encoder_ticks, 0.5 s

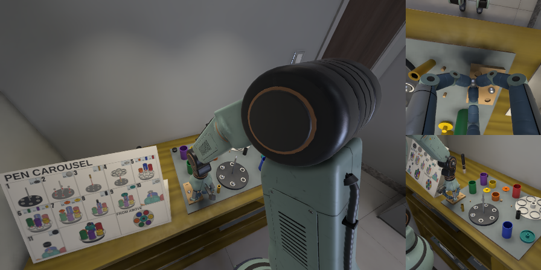R joints -10 12 129 -2 32 -54, 351 65 51, 0 0 -100, 40 92 0, 10, tips 0 -13 132, 12 7 132, -11 6 132. Torso joints 293. Base. Camera 51 178 649, 72 -30 -62, -38 -93 0
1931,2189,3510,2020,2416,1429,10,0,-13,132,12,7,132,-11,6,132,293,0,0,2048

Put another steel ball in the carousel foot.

2105,2092,3545,2056,2481,1243,0,0,-5,126,0,0,123,0,0,123,293,0,0,2048
